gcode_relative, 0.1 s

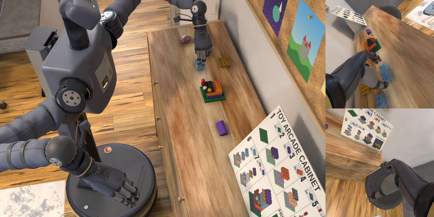R 337 -509 277, 0 0 -100, 100 0 0, 96, tips 15 -12 123, 21 106 124, 4 106 125, -13 107 122, -28 104 102. L 448 323 51, 0 0 -100, -37 93 0, 70, tips 15 -4 124, 24 -90 126, 6 -89 125, -10 -40 66, -21 -40 59. Base. Camera 606 -930 1187, -17 62 -77, 97 22 -4

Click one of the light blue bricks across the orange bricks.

T2 G91 G1 X1.4 Y-0.5 Z-1.1 A0.0 B0.0 C-0.5 S70.5
